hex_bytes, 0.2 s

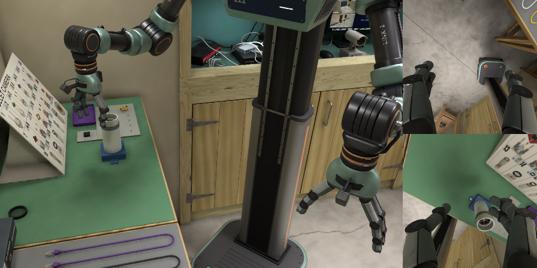R -305 587 1015, 0 100 -1, -78 0 62, 71, tips 0 -45 146, 12 44 146, -12 44 146. L 277 538 547, 0 100 0, -82 0 58, 126, tips 0 75 145, 12 -74 147, -12 -74 147. Base. Camera 1627, 1 53 85, 100 -3 0

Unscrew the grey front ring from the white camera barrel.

67E8E38107F580AB996E4800800800800800800800800800800800800800800800000800800800800800800800800800800800800
